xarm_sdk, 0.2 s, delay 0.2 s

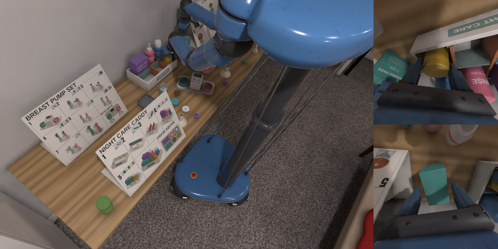R 600 -324 116, 0 0 -100, -24 97 0, 74. L 580 -140 87, 35 -20 -91, 50 87 0, 62. Base. Camera -120 815 1131, 25 -49 -83, -81 -58 10
right.set_servo_cartesian([599.6, -324.0, 115.9, -179.9, -0.1, -166.0])
right.set_gripper_position(666)
left.set_servo_cartesian([580.4, -140.1, 86.6, 179.9, 24.1, 150.2])
left.set_gripper_position(563)
base.move(0.0, 0.0, 0.0)

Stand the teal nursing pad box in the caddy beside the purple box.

right.set_servo_cartesian([600.0, -323.0, 89.4, -179.9, 0.3, -166.0])
right.set_gripper_position(612)
left.set_servo_cartesian([580.4, -140.1, 86.6, 180.0, 24.2, 150.2])
base.move(0.0, 0.1, 0.0)
